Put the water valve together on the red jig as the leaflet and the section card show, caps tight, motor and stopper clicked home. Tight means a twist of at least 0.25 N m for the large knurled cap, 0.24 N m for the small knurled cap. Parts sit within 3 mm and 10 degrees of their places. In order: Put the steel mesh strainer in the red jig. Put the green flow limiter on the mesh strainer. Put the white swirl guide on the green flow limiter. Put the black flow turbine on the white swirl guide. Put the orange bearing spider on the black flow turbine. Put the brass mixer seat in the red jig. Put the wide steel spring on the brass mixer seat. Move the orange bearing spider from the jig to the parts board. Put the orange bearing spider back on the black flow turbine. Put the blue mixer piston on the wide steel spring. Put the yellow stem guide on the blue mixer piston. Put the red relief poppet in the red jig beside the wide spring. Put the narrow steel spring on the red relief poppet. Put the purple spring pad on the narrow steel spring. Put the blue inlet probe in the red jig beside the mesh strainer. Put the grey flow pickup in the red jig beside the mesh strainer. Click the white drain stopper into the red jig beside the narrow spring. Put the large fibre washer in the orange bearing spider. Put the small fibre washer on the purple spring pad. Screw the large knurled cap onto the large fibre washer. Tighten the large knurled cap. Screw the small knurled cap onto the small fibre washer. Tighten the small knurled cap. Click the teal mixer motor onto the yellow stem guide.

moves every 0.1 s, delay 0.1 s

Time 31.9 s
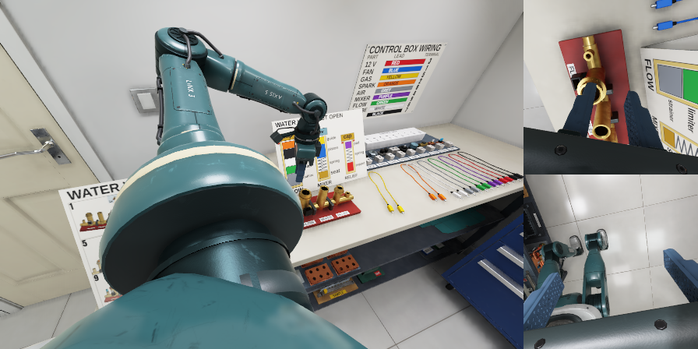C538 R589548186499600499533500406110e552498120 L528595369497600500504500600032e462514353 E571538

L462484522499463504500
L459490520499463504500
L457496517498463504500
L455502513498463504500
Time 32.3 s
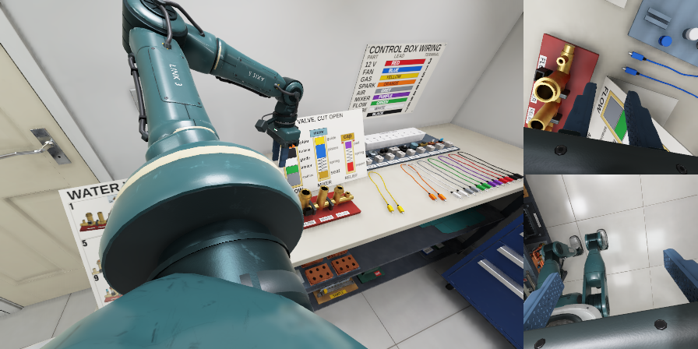C538 R589548186499600499533500406110e552498120 L511589378493600496450500587032e456504345 E571538

L455506509497463503500
L456511504497463503500
L457515501497463503500
L458518498497463502500
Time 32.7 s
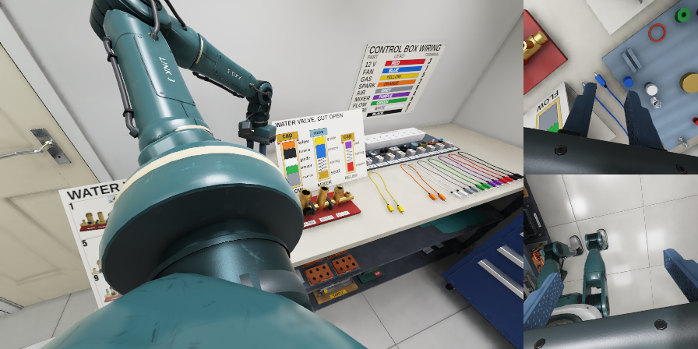C538 R589548186499600499533500406110e552498120 L492592381494599488412500548032e452500340 E571538

L459520495496462501500
L460522492496463501500
L462523489496463501500
L464524487496463500500
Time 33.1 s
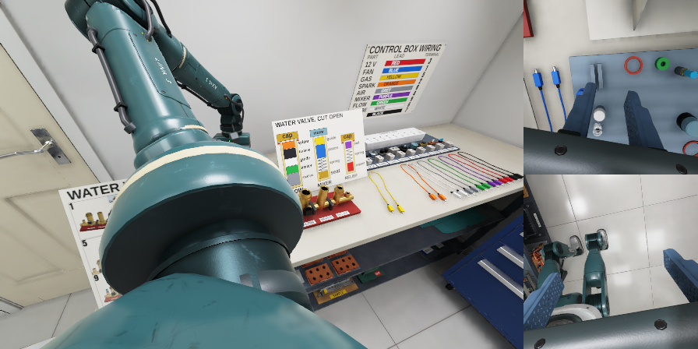C538 R589548186499600500533500406110e552498120 L474601378501598481400500495032e448499337 E571538

L465524485497463500500
L467523484497464499500
L471521483497467499500
L477516485498474499500e486506492
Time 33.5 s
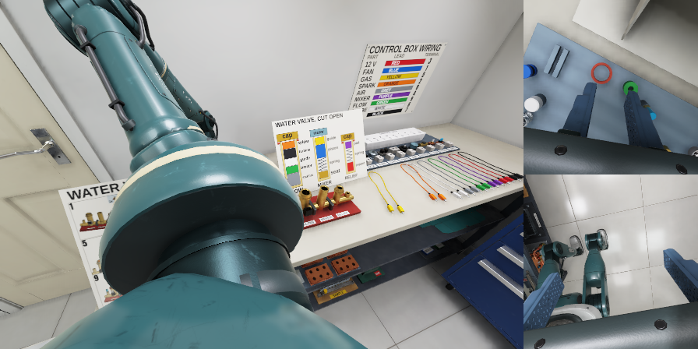C538 R589548186499600500533500406110e552498120 L459611372514597480417500444032e444501334 E571538

L483512488498481499500
L491507493499489500500
hold
L500500499500500500500
